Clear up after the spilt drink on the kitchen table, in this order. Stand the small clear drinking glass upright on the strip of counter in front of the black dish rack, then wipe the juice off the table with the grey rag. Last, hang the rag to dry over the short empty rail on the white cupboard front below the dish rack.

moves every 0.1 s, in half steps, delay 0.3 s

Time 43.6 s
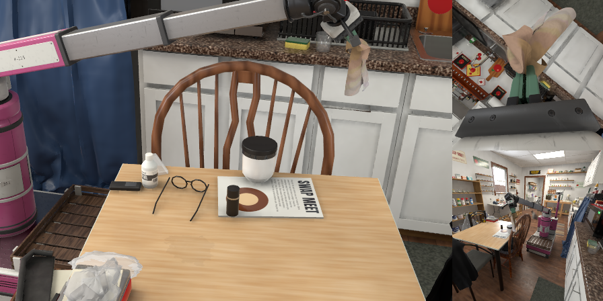C527 R598607632554568550429568484002e547579613

R548534599507486484500
R542538599507486484500
R538538600506486483500
R535542598506486483500
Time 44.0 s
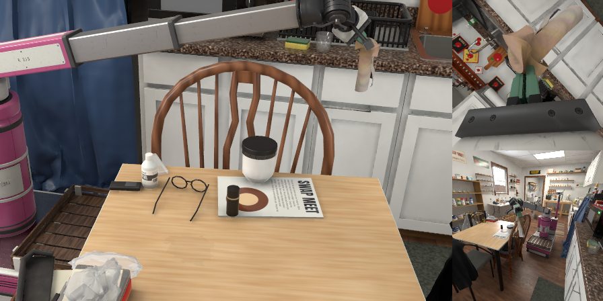C527 R610613652556559558439577481002e557587628

R532548600507486484500
R530550598509486483500
R524554598509486483500
R521556595507486484500
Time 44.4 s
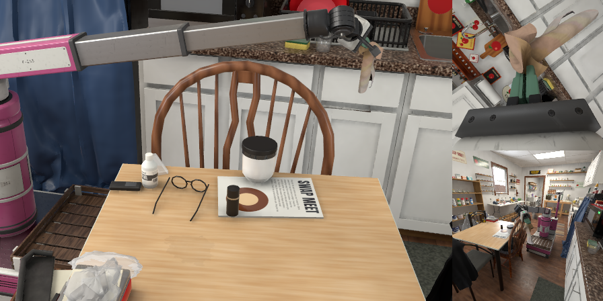C527 R618622673556550566451584479002e565599644

R518556598507486484500
R517558596506486483500
R513560595506486483500
R511562593507488484500
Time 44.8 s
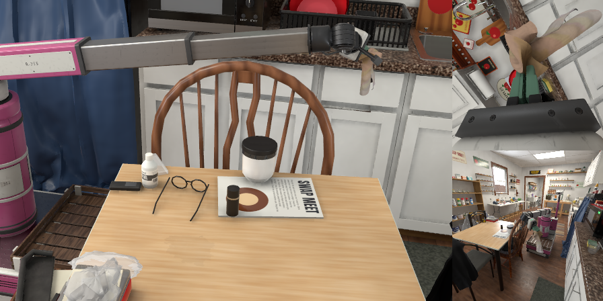C527 R623634694554540574463590479002e571614659

R510562592507486484500
R508564593507486484500
R507564592507486482500
R504564592507486484500
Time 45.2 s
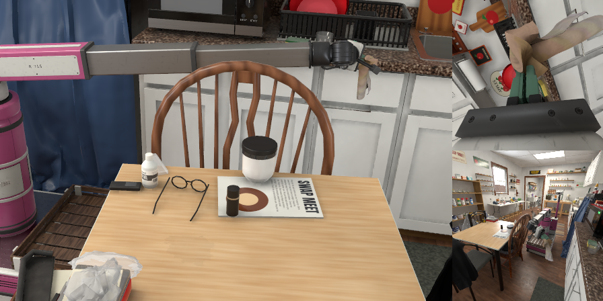C527 R625647713551530581475595481002e575631674

R504564589506490489500
R504566589503494492500
R504566592503496494500
R504564589
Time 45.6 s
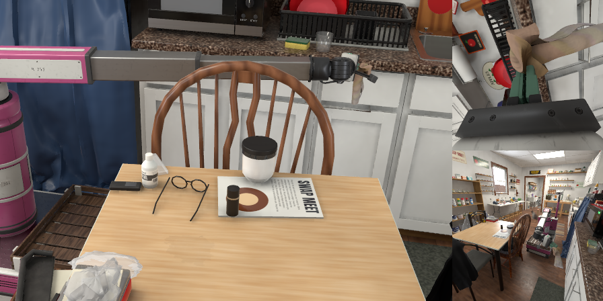C527 R627660733545520587488598483002e579648689

R506554582
R506540571
R504528558
R504516544
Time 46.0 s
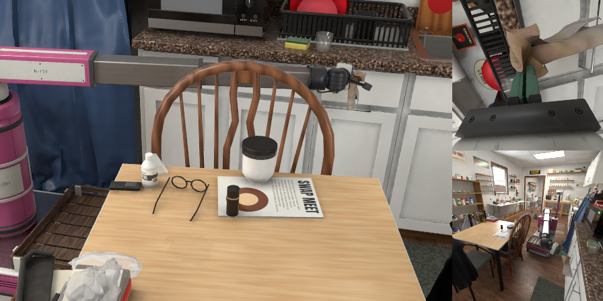C527 R628674752544517588491598485002e581662706

R506508540
R508504540
R507504538
R507502538
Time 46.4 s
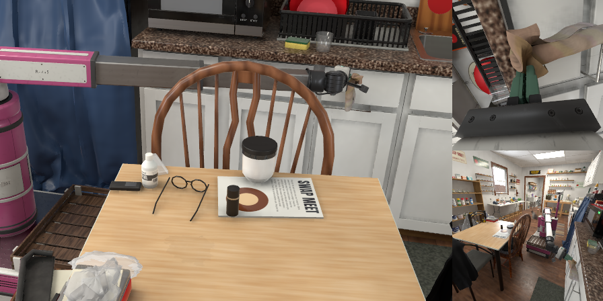C527 R629680763544518588491598485002e582669718

R507502538
R507500535
R504500521
hold
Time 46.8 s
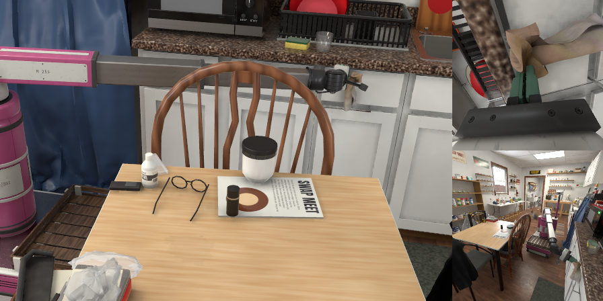C527 R630682772544518588491598485002e584670725

hold
hold
hold
hold
